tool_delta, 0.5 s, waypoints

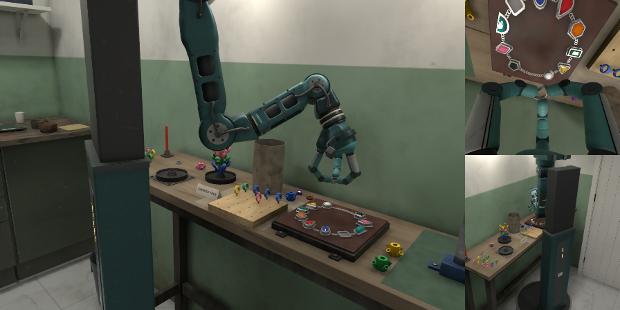R 273 295 830, 10 98 14, -59 -6 81, 17, tips 0 -17 136, 14 8 136, -15 9 136. Base. Camera 1254, 1 27 96, 100 -3 0

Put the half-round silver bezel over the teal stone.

R547395545505519472485t500502499i496497497m505497497 B500500500
